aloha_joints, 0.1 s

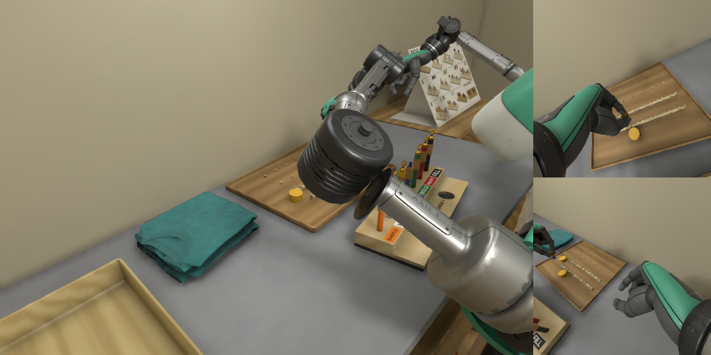R joints 130 63 -77 64 124 -87 2, 613 -345 193, -20 54 -82, 94 34 0, 8, tips 15 30 124, 15 64 125, 6 44 74, -10 40 66, -22 39 59. L joints 147 22 -95 94 86 -80 85, 593 -30 158, 5 -17 -98, -99 -14 -3, 0, tips 15 -39 124, 16 -56 125, 7 -45 63, -10 -42 56, -22 -42 51. Torso joints 71. Base. Camera 117 637 489, 67 -57 -48, -68 -73 -7
[2.569, 0.390, -1.661, 1.641, 1.492, -1.402, 1.476, 0.00, 0.015, -0.039, 0.124, 0.016, -0.056, 0.125, 0.007, -0.045, 0.063, -0.010, -0.042, 0.056, -0.022, -0.042, 0.051, 2.266, 1.100, -1.350, 1.109, 2.165, -1.525, 0.027, 0.08, 0.015, 0.030, 0.124, 0.015, 0.064, 0.125, 0.006, 0.044, 0.074, -0.010, 0.040, 0.066, -0.022, 0.039, 0.059, 0.071, 0.000, 0.000, 0.000]

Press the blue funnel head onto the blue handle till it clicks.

[2.624, 0.363, -1.648, 1.674, 1.536, -1.443, 1.541, 0.01, 0.016, -0.047, 0.121, 0.017, -0.049, 0.123, 0.007, -0.045, 0.062, -0.010, -0.042, 0.057, -0.021, -0.042, 0.051, 2.265, 1.100, -1.350, 1.110, 2.165, -1.524, 0.027, 0.08, 0.015, 0.031, 0.124, 0.015, 0.063, 0.125, 0.006, 0.043, 0.074, -0.010, 0.040, 0.066, -0.021, 0.039, 0.059, 0.071, 0.000, 0.000, 0.000]
